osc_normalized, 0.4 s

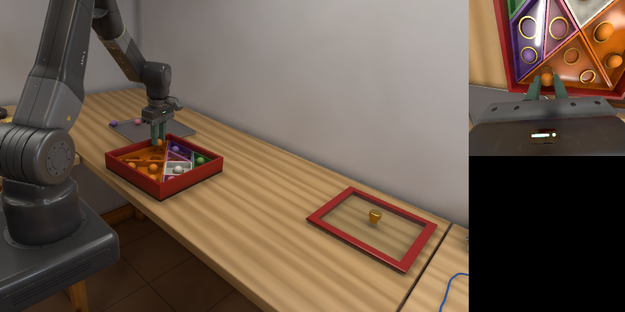R 490 186 59, 0 0 -100, -97 -26 0, 26. Base. Camera -121 -704 538, 67 59 -44, 69 -72 9

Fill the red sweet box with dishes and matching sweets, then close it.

[0.004, 0.002, -0.134, -0.002, 0.004, 0.000, 0.26, 0.000, 0.000, 0.000]
